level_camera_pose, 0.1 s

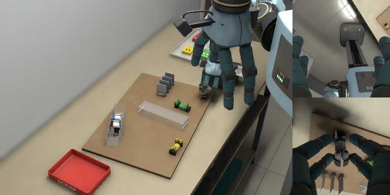R 245 969 1315, -15 99 2, -7 1 -100, 24, tips 19 -21 131, 19 20 131, -19 22 131, -19 -21 131. L 129 406 579, 0 100 0, -32 0 95, 112, tips 19 66 131, 19 -66 131, -19 -66 131, -19 66 131. Base. Camera 1040, 0 61 79, 100 0 0
R561742579485599502493501400024t500500500i500500500m500500500r500500500 L532601395500600500468500595112t500500500i500500500m500500500r500500500 B500500500

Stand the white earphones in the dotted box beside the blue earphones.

R564742578507600500493501400024m500499500r500501500 L531602395500600500468500595112
